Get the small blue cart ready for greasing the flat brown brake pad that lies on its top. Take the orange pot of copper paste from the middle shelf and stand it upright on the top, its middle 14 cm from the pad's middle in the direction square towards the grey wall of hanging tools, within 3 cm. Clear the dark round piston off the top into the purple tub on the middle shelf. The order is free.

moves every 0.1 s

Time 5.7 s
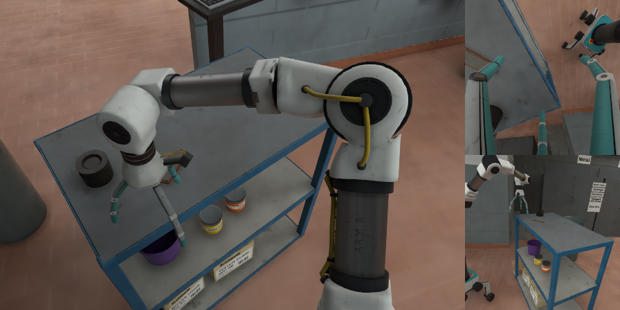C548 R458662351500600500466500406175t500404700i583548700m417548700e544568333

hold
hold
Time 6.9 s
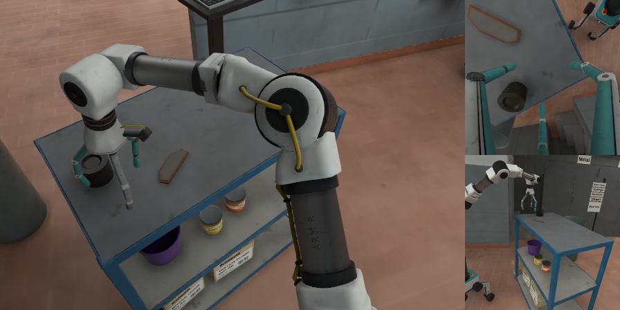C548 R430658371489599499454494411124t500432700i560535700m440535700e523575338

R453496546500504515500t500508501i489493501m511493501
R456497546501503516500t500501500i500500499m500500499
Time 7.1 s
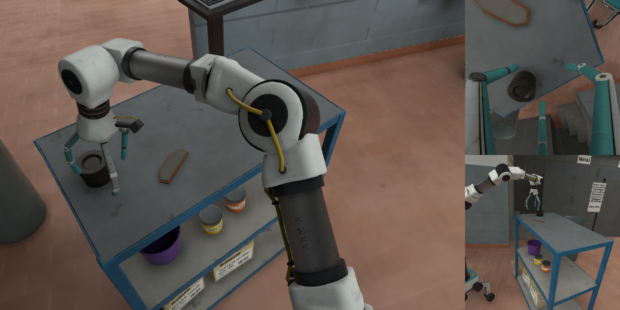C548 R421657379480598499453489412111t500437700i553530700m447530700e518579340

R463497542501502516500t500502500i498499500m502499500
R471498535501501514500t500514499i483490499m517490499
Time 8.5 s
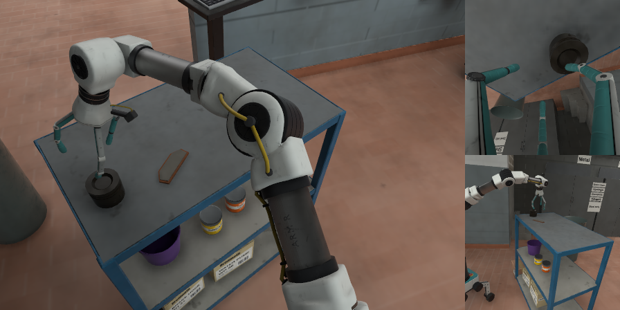C548 R410657390466594500453483413113t500437699i554531700m446531700e514587344

hold
R508496488500498500500
R516494477500496500500
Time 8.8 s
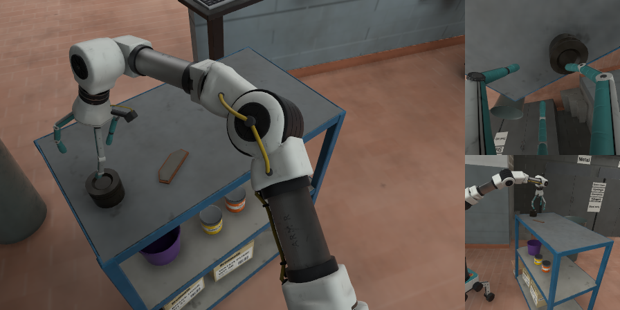C548 R410657390466594500454483413113t500437699i554531700m446531700e514587344

R524492468500495500500
R525495466500495500500
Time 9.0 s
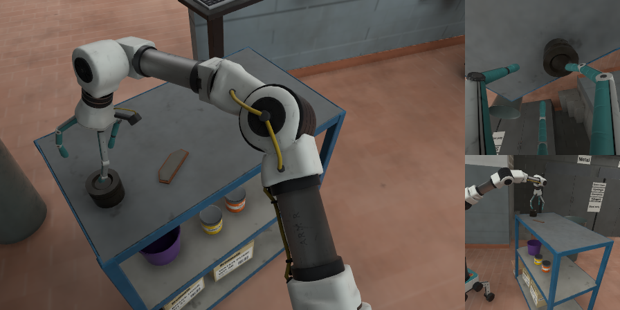C548 R414655385466594499456483412113t500437699i554531700m446531700e520584344

R519506469500496499500e525500504
R510518474500496499500
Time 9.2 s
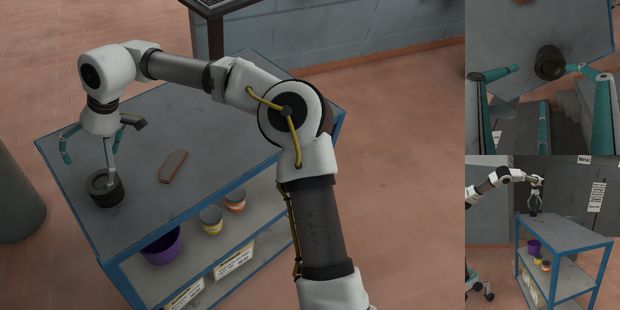C548 R418656379466594498459483410113t500437699i554531700m446531700e526583344

R501528483
R495532490
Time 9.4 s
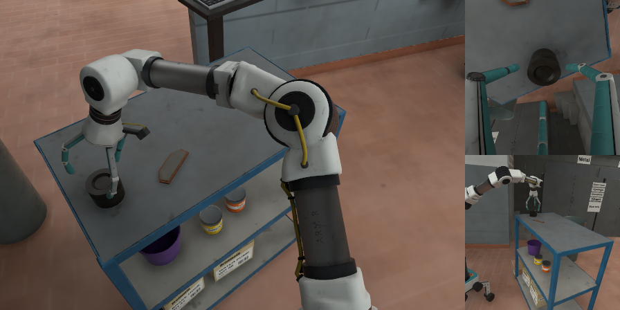C548 R419660376466594498460484410113t500437699i554531700m446531700e527584345

R492529495
R493522497
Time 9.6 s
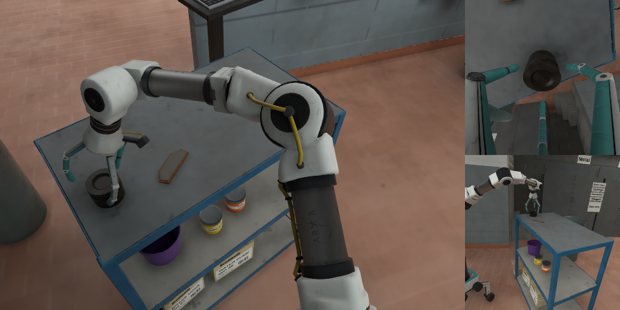C548 R417666375466594497461484410113t500437699i554531700m446531700e526585345

R496513497
hold
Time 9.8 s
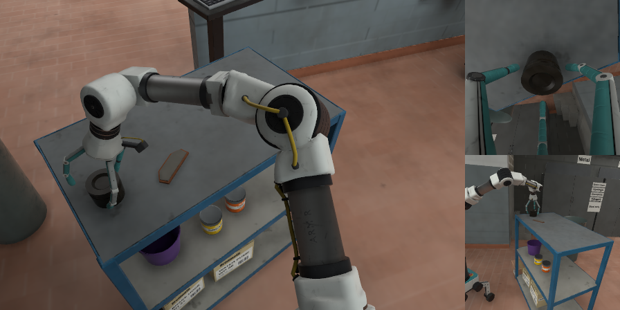C548 R416669375467594497461483410113t500437699i554531700m446531700e525586346

hold
hold
Rt500504501i498499500m502499500
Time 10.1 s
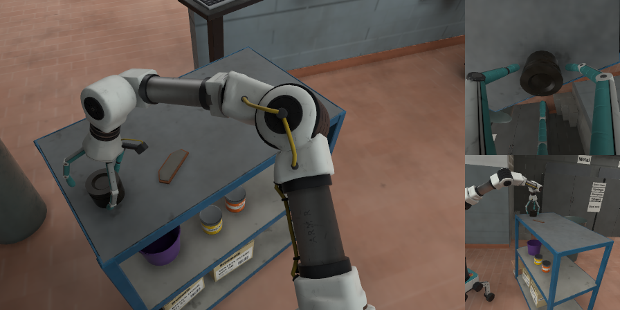C548 R416670375466594497461483410113t500437699i554531700m446531700e524586346

Rt500510501i493496500m507496500
Rt500512500i490494500m510494500
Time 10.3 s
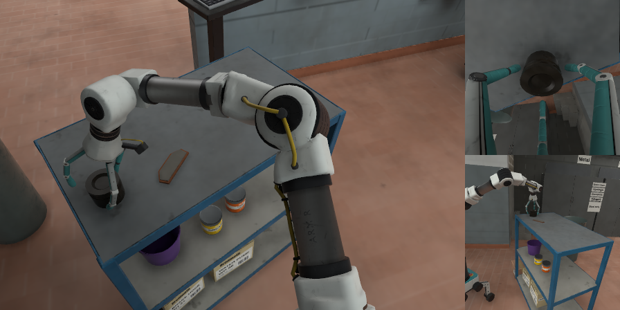C548 R416670375466594497461483410105t500442700i552530700m449530700e524586346

Rt500511500i490494500m510494500
Rt500512500i490494500m510494500
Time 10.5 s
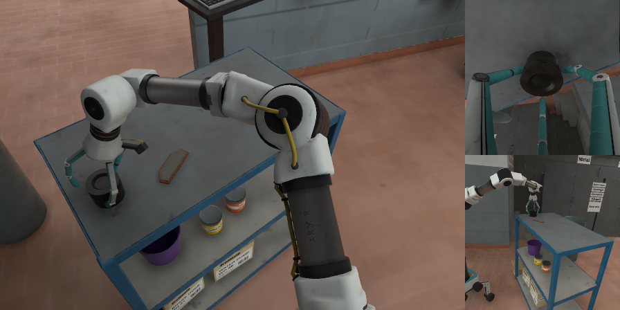C548 R416670375466594497461483410090t500449700i544525700m456526700e524586346

Rt500498500i490494500m510494500
Ri501500500m510494500
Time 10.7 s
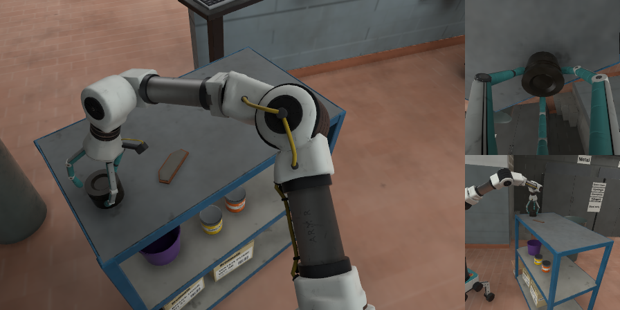C548 R416670375466594497461483410083t500451700i543526700m463522700e524586346

Rm510494500
Rt500501500i499499500m501500500
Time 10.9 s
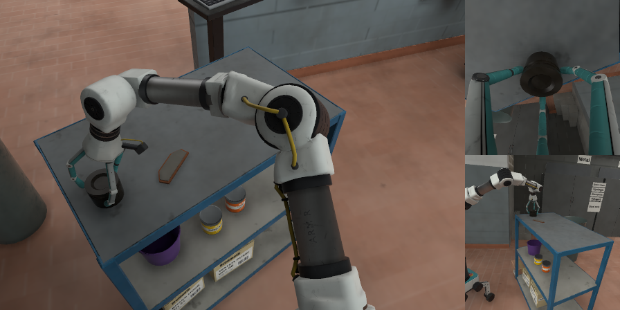C548 R416670375466594497461483410081t500447700i543525700m467519700e524586346

Rt500515498i480488497m514492496
Rt500530495i463478491m531482489
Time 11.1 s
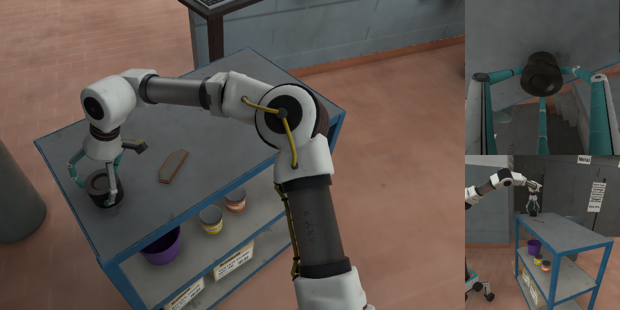C548 R416670375466594497461483410077t500449699i541524700m470518699e524586346

Rt500539492i452472484m543475482
Rt500537492i454471484
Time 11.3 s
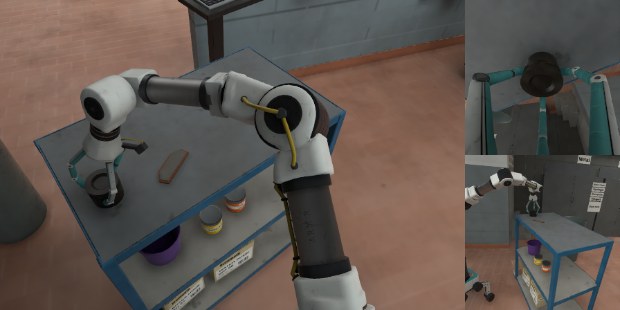C548 R416670375467594497461484410073t500451699i539525699m471518699e524586346

Ri455470485m541475483
Ri455469485
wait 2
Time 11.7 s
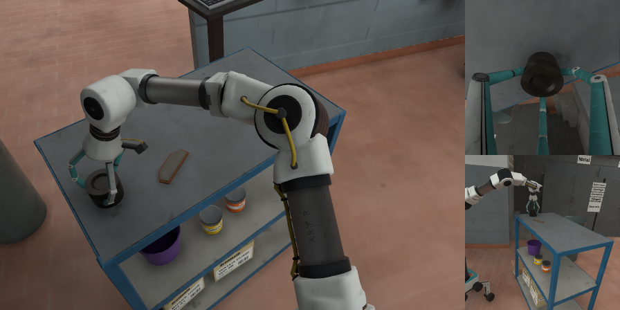C548 R416670375467594497461484410073t500452698i539525699m472518699e524586346

R506487496
R514476492499499501500
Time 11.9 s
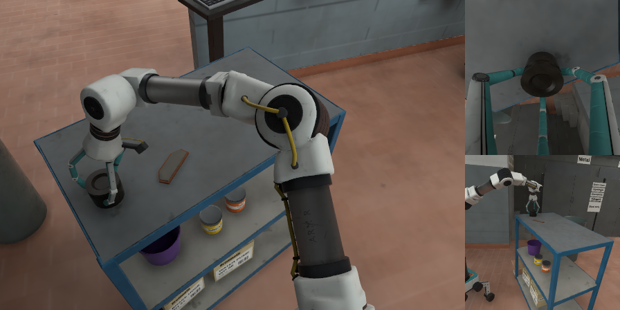C548 R417669375467594497461483410073t500452698i539525699m472518699e525586346

R528466483499498503500
R541462474499496504500i455468484m540475483
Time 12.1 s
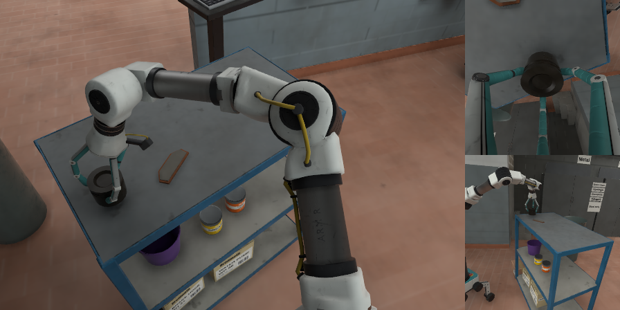C548 R421663372465594496462482409073t500452698i539525699m472518699e530585345

R552468466499495505500
R556475463499495505500
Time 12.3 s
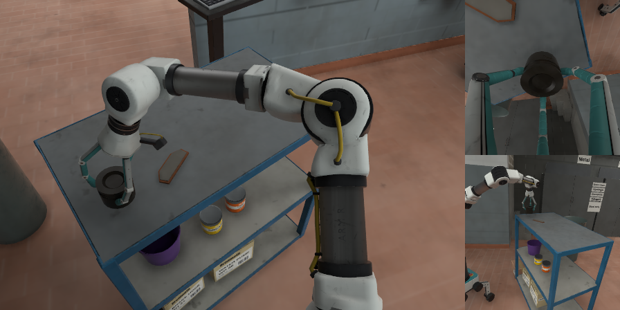C548 R428659368463593495465481408073t500451698i540525699m472518699e541584345

R554485464499495505500e570530507
R551491466499495505500e564541508
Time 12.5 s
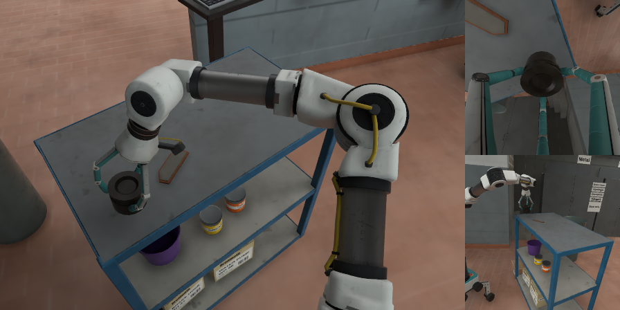C548 R437656362460591494468479408073t500451698i540524699m473517698e554587346

R547496468499495505500e558541504
R544499470499495505500e554527494
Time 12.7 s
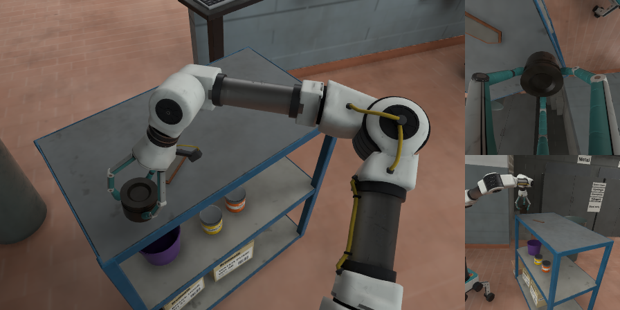C548 R447655355456589492472477407073t500451698i540524699m473517698e565594347

R544501471499495505500m538476484e553509482
R547506471498496506500e557496470
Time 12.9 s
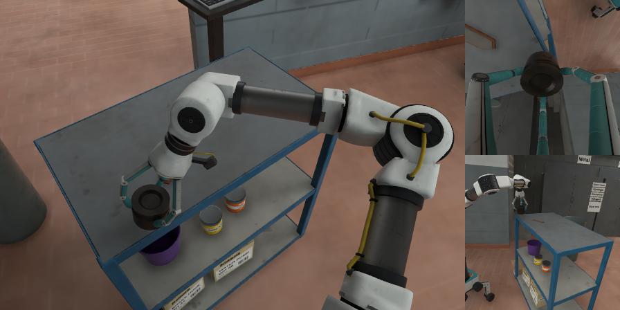C548 R454655351453588490476476406073t500451698i540524699m473517698e574597344

R553513472498496508500e563498462
R556523476497497510500e567510459
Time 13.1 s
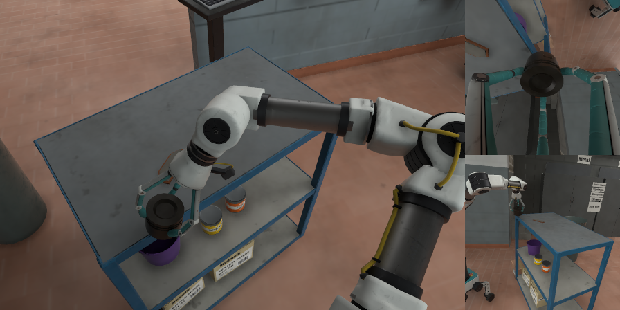C548 R462658346449585488479474406073t500451698i540524699m473517698e585595338

R557534482497498511500e567525459
R550545491496501512500
